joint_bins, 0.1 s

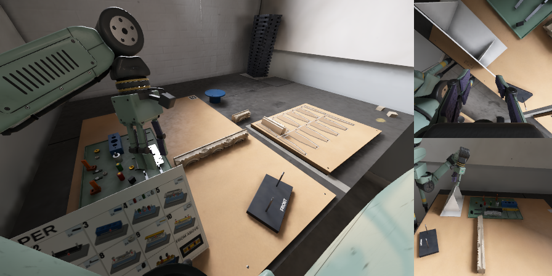R joints -53 117 58 108 35 115 63, 509 -63 327, -31 3 -95, 63 -75 -23, 52. Torso joints 607. Base. Camera 230 -44 577, 67 -41 -62, -52 -86 0

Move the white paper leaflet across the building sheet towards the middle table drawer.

114 127 134 125 123 128 123 77 128 128 128 128
